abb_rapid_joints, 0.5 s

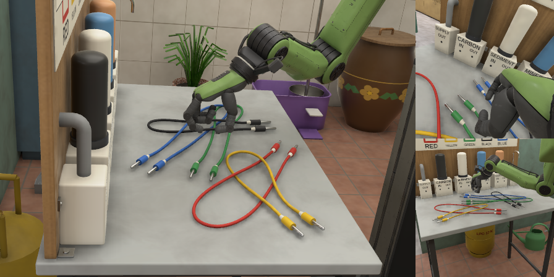R joints 5 19 109 -76 48, 526 -286 848, 18 14 -97, 78 -63 6, 12, tips 17 28 106, 17 67 108, 6 43 74, -10 40 66. Torso joints 719. Base. Camera 1326 397 1317, -69 -59 -41, -68 73 9
MoveAbsJ [5.2,18.7,108.7,-75.7,47.5], vmax, fine, tool0;
g_MoveTo 12.0;
Set_thumb [17.3,27.9,106.2];
Set_index [17.4,66.6,107.7];
Set_middle [6.0,43.3,74.2];
Set_ring [-10.1,40.3,66.3];
Set_torso [719.4];
Set_base [0.0,0.0,0.0];

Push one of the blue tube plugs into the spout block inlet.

MoveAbsJ [15.0,22.3,86.8,-65.1,61.9], vmax, fine, tool0;
Set_thumb [16.9,27.8,106.2];
Set_index [17.4,66.7,107.8];
Set_middle [6.0,43.4,75.0];
Set_ring [-10.1,40.3,67.0];
Set_base [0.2,0.0,0.0];
